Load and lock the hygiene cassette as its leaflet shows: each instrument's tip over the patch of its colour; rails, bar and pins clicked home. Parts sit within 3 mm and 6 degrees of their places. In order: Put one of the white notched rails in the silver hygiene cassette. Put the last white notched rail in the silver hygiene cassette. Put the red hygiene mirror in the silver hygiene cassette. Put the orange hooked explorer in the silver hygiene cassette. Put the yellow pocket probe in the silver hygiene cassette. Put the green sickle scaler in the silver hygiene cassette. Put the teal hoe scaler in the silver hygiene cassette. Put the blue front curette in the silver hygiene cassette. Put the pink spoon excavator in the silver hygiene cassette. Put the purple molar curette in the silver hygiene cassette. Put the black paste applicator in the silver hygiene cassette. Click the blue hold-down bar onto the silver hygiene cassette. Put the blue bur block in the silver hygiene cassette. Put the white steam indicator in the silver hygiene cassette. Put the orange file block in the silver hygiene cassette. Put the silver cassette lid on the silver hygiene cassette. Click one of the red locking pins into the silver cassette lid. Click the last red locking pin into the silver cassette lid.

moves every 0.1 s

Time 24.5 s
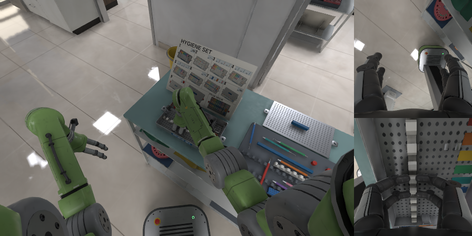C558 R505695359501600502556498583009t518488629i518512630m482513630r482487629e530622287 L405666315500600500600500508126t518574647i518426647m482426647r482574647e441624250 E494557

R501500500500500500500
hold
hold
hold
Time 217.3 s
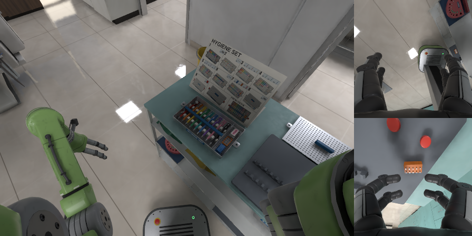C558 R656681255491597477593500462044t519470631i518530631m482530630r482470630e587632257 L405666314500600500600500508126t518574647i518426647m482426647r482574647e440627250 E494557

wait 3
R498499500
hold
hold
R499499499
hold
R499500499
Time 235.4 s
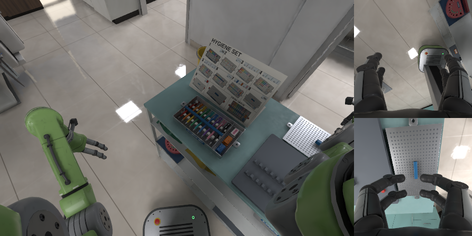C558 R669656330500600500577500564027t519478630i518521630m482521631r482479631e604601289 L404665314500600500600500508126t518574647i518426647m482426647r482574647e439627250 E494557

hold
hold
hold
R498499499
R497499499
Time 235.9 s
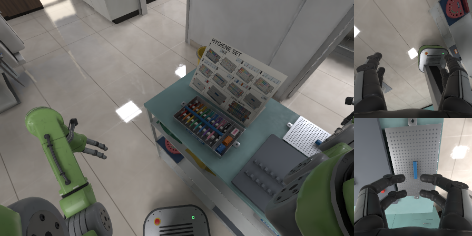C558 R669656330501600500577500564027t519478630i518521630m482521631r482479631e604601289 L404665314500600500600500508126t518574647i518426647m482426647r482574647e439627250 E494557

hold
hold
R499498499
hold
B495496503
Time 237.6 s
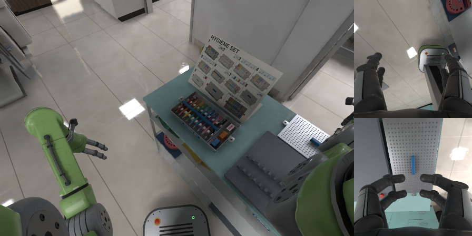C558 R669656330501600500577500564027t519478630i518521630m482521631r482479631e604601288 L405665314500600500600500507126t518574647i518426647m482426647r482574647e440627250 E494557

hold
hold
R496498501
R499501499 L499503499
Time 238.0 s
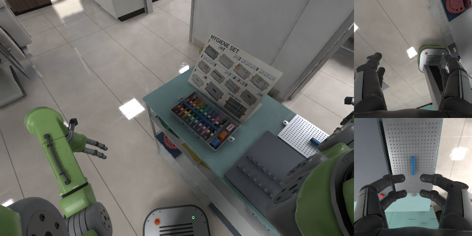C558 R669656330501600500577500564027t519478630i518521630m482521631r482479631e604601288 L405666314500600500600500508126t518574647i518426647m482426647r482574647e440627250 E494557

R501508497e501508500 L501508497e501509499
R501517496e501517500 L501517497e500518500
R499525497e500523500 L500524498e500524500
R499525500e500523501 L499525500e500524501
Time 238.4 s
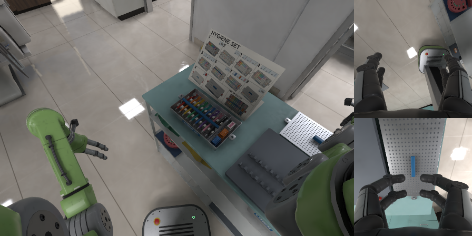C558 R669657330500600500577500564027t519478630i518521630m482521631r482479631e603602289 L405666314500600500600500508126t518574647i518426647m482426647r482574647e439628250 E494557

R498524501e500524501 L498525500e500524500
R498521500e500523500 L498524500e500523500
R498520498e500521500 L499522499e500522500
R499518498e500520500 L500519498e500520500
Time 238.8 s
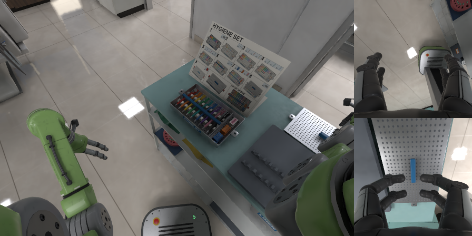C558 R669658330501600500577500564027t519478630i518521630m482521631r482479631e604602288 L405667314500600500600500508126t518574647i518426647m482426647r482574647e440628250 E494557

R500514498e501518501 L500515498e500517500
R500506499e501511501 Le500510501
R499501499 L499502499
hold
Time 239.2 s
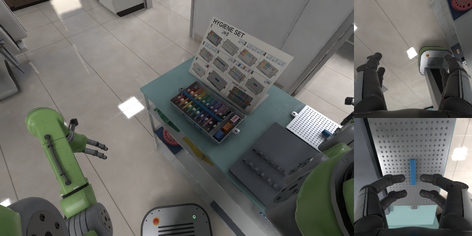C558 R669657330501600500577500564027t519478630i518521630m482521631r482479631e604602288 L405666314500600500600500507126t518574647i518426647m482426647r482574647e439627250 E494557

hold
hold
R499506499
R499513499
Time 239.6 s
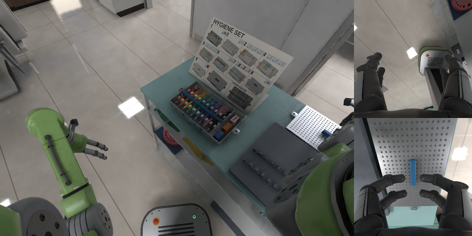C558 R669659330500600500577500564027t519478630i518521630m482521631r482479631e604602289 L405666314500600500600500508126t518574647i518426647m482426647r482574647e440627250 E494557

R499517500
R499516500
R499512499
R499508499
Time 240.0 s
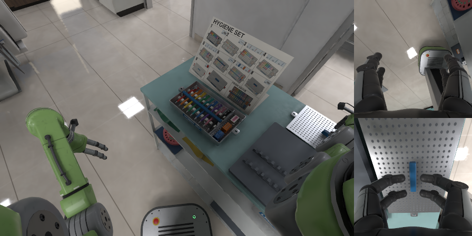C558 R669665330500600500577500564027t519478630i518521630m482521631r482479631e603604288 L405666314500600500600500508126t518574647i518426647m482426647r482574647e440627250 E494557

R499504499
R499502499
hold
hold
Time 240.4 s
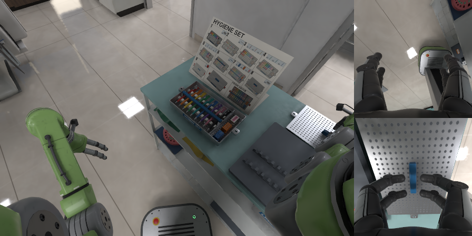C558 R669666331501600500577500564027t519478630i518521630m482521631r482479631e603604288 L405666314500600500600500508126t518574647i518426647m482426647r482574647e440628250 E494557

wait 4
R499498498
hold
hold
hold
R500504499500500501500
R500509499
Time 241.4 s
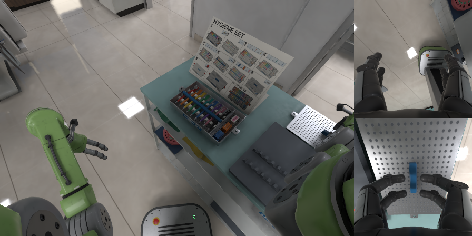C558 R669666330500600500577500564027t519478630i518521630m482521631r482479631e604604288 L405666314500600500600500508126t518574647i518426647m482426647r482574647e440628250 E494557

R500513499
R499514499
R499513499
R499509499
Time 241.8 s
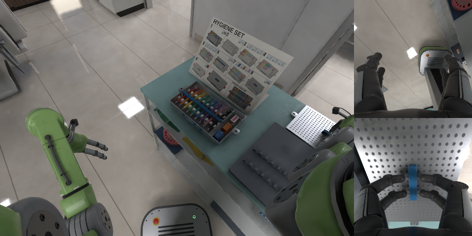C558 R669673330499600500577501564027t519478630i518521630m482521631r482479631e604604289 L405666314500600500600500508126t518574647i518426647m482426647r482574647e440628250 E494557

R499503499
hold
hold
Rt500503500i500497500m500497500r500503500
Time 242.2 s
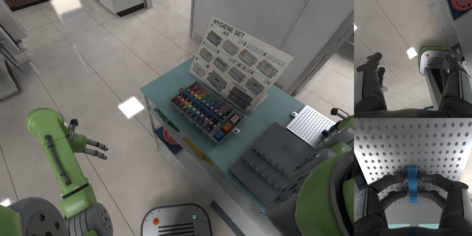C558 R669674330500600500577500564027t519478630i518521630m482521631r482479631e604605289 L405666314500600500600500508126t518574647i518426647m482426647r482574647e440628250 E494557

Rt500505500i500495500m500495500r500505500
Rm500495500r500505500
Rt500503500i500495500m500495500r500505500
Rt500503500i500495500m500495500r500505500
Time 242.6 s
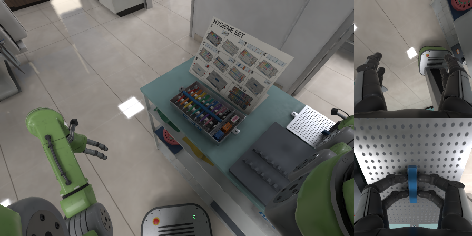C558 R669674330500600500577500564016t519484630i518516631m482515631r482485631e604605289 L405666314500600500600500508126t518574647i518426647m482426647r482574647e440628250 E494557

Ri500495500m500495500r500505500
Rt500503500i500499500m500500499r500500499
Rt500501499i500495497m500495497r500505497
Rt500507495i500486491m500485491r500515491
Rt500513491i500478485m500477485r500523485
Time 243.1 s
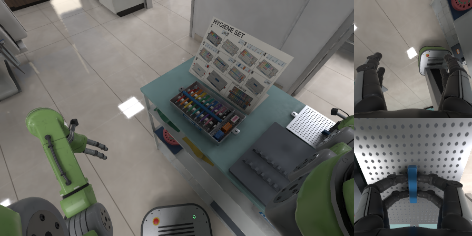C558 R669674330500600500577500564013t519485630i518514630m482514630r482486631e604605289 L405666314500600500600500508126t518574647i518426647m482426647r482574647e440628250 E494557

Rt499514490i500477484m500477484r500524483
Rt499514491
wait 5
R499497499
hold
hold
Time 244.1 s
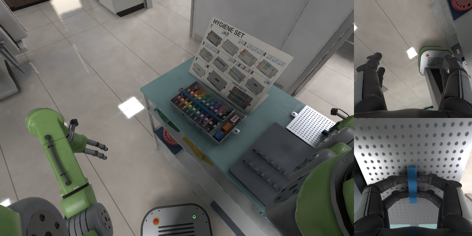C558 R669674330500600500577501564011t518486629i518513630m482513630r482486630e604605289 L405666314500600500600500508126t518574647i518426647m482426647r482574647e439627250 E494557

R499491498
R499483498
R498473498
R494467497
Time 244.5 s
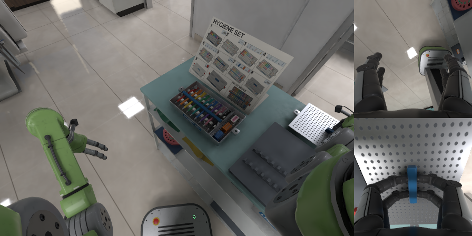C558 R668669330500600500577500564011t518486630i518513630m482513630r482486630e603605288 L404666314500600500600500508126t518574647i518426647m482426647r482574647e439627250 E494557

R483464492500499500500
R471468486500498500500
R459479480500497501500
R452490478499497501500
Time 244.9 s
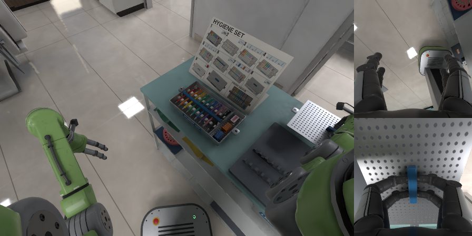C558 R656657324501600501575499566011t518486630i518513630m482513630r482486630e595612283 L404666314500600500600500508126t518574647i518426647m482426647r482574647e439628250 E494557

R448497479499497501500
R447498482499497501500
R446499488499497502500
R445499494499497502500
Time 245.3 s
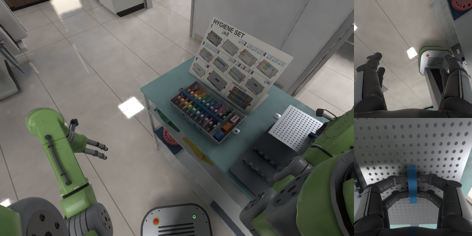C558 R634656319501600501572499569011t518486630i518513630m482513630r482486630e578620275 L405666314500600500600500508126t518574647i518426647m482426647r482574647e440628250 E494557

R445499499499496501500
R445498504499496501500
R445499509499496501500
R445499512500497501500
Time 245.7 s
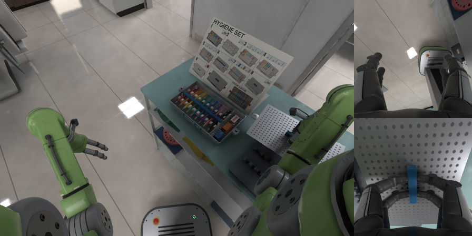C558 R614656321501600500569499573011t518486630i518513630m482513630r482486630e563622270 L405666314500600500600500508126t518574647i518426647m482426647r482574647e440627250 E494557

R446499514500497502500
R446498516500497502500
R447499516499497501500
R447499516500497501500
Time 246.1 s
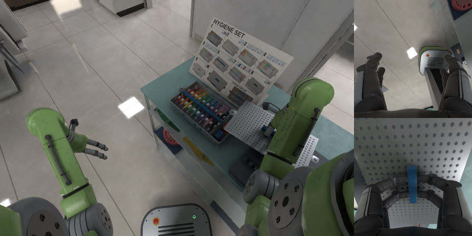C558 R590656329500600500565500576011t518486630i518513630m482513630r482486630e554622267 L405666314500600500600500508126t518574647i518426647m482426647r482574647e440628250 E494557

R447499517500496501500
R447498517500496501500
R447498517500497501500
R447498516500497501500t501514491i499477485m499477485r499524484
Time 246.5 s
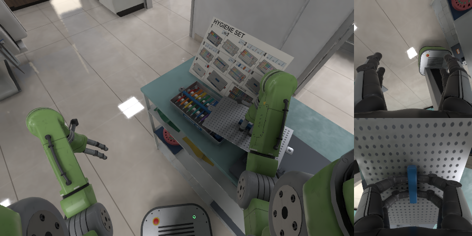C558 R571656336500600500562500578011t518486630i518513630m482513630r482486630e549621268 L405666314500600500600500508126t518574647i518426647m482426647r482574647e440628250 E494557

R448499516500497501500i499477485m499477485r499524484
R448498517501496501500i499477485m499477485r499524484
R449498516501497501500i499477484m499477485r499524484
R452498515501497501500i499477483m499477484r499524483
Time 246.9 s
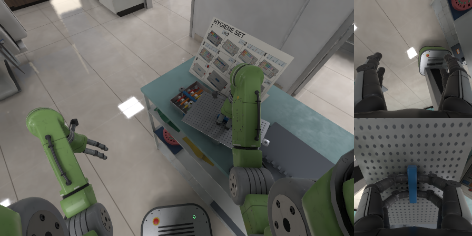C558 R547656345500600500558500581011t519486630i518513630m482513630r482486630e545621272 L405666314500600500600500508126t518574647i518426647m482426647r482574647e440628250 E494557

R458498513500497501500i499477483m499477484r499525483
R466498511i499477483m499477484r499525483
R475498507501498500500i499477483m499477484r499525483 L500499499
R482498504i499477483m499477484r499525483
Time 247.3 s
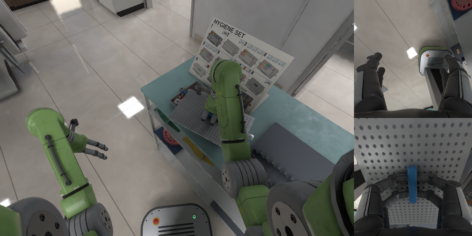C558 R534656349500600500555500583011t519486630i518513630m482513630r482486630e541621277 L405666314500600500600500508126t518574647i518426647m482426647r482574647e440627250 E494557

R491498502i499477483m499477484r499525483
R497498500500500501500i499477483m499477484r499525483
Ri499477483m499477484r499525483
Ri499477483m499477484r499525483
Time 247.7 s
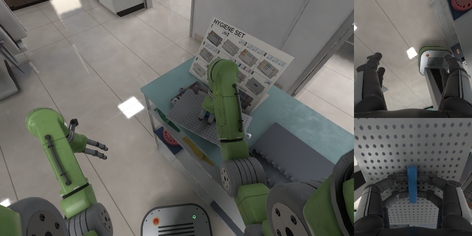C558 R532656350500600500555500583011t519486630i518513630m482513630r482486630e540621278 L405666314500600500600500508126t518574647i518426647m482426647r482574647e440627250 E494557

Ri499477483m499477484r499525483
Ri499477483m499477484r499525483
R501499499i499477483m499477484r499525483
Ri499477483m499477484r499525483
R501499500i499477483m499477484r499525483
Ri499477483m499477484r499525483e500489496
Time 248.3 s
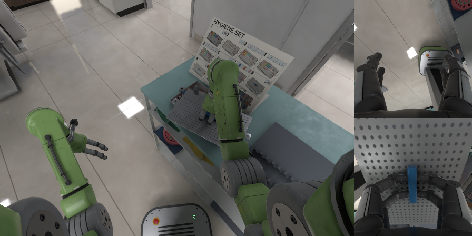C558 R533656350500600500555500583011t519486630i518513630m482513630r482486630e540622278 L405666314500600500600500508126t518574647i518426647m482426647r482574647e440627250 E494557

hold
Re501488495
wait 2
B502502497
B509508489
B520518477
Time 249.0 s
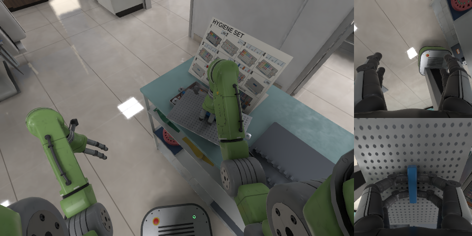C558 R532656351499600500555500583011t519486630i518513630m482513630r482486630e539622280 L405665315500600500600500508126t518574647i518426647m482426647r482574647e439628251 E494557

R498499501 B531528466
B540535457
B545539453
B545539452
